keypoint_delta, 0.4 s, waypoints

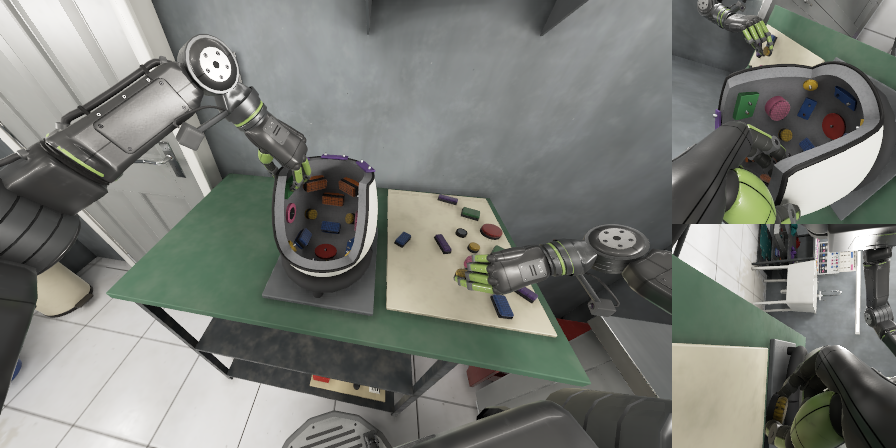R 285 419 288, -44 69 57, -83 -8 -55, 13, tips 15 28 124, 15 66 125, 7 45 62, -10 43 56, -22 42 51. L -106 258 418, -12 91 40, -95 -22 23, 26, tips 10 -22 123, 25 -64 126, 3 -63 126, -10 -43 56, -22 -41 51. Base. Camera 508, 0 68 74, 100 0 0

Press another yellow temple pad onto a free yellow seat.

R398437516488538428512537438t502514496i503485496m500501500r500500500l500500500 L502502499514504497486497503t511446470i495524490m502525487r500501500l501501501 B500500500
